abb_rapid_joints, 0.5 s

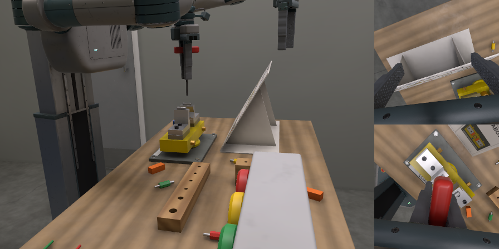R joints 87 6 -81 119 -88 98 -118, 406 69 250, 0 0 -100, 78 -63 0, 17. L joints 102 31 -92 77 99 -97 46, 706 219 339, 0 0 -100, 0 -100 0, 128. Torso joints 780. Base. Camera 915 -899 387, -45 85 -27, 89 46 -4
T_ROB_R: MoveAbsJ [87.4,6.0,-81.4,118.9,-88.4,98.4,-118.1], vmax, fine, tool0;
T_ROB_R: g_MoveTo 17.2;
T_ROB_L: MoveAbsJ [102.3,31.3,-91.7,76.7,99.0,-96.9,45.8], vmax, fine, tool0;
T_ROB_L: g_MoveTo 128.0;
Set_torso [779.6];
Set_base [0.0,0.0,0.0];

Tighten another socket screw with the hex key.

T_ROB_R: MoveAbsJ [83.2,3.9,-86.0,117.4,-94.7,96.2,-154.2], vmax, fine, tool0;
T_ROB_R: g_MoveTo 0.0;
Set_base [0.1,0.0,0.0];
